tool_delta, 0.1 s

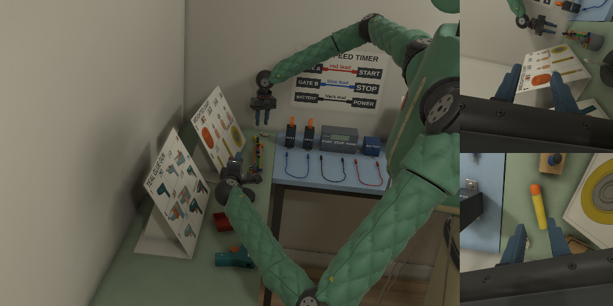R 199 954 2150, 0 100 0, -95 0 -32, 31. L 76 838 1544, 17 0 99, 0 100 0, 44. Base. Camera 1888, 3 46 89, 100 -5 0

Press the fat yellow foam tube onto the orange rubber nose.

done
